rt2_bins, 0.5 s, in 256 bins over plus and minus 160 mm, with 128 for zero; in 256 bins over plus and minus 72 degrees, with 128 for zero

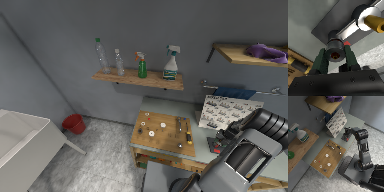R 423 -295 87, 0 0 -100, -51 -86 0, 40. Base. Camera 21 184 808, 72 16 -68, 21 -98 0

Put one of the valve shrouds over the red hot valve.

0 128 128 124 129 128 128 173 128 128 128
